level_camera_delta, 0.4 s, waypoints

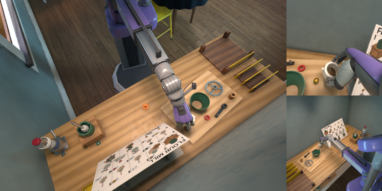R 177 728 201, 34 94 5, 16 -1 -99, 49, tips 15 15 122, 23 79 123, 5 78 123, -8 28 65, -17 31 56. Base. Camera 843, -7 91 42, 100 8 0

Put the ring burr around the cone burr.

R404465529500497500485t501522495i499489499m500486497r500500498l501500501 B500500500
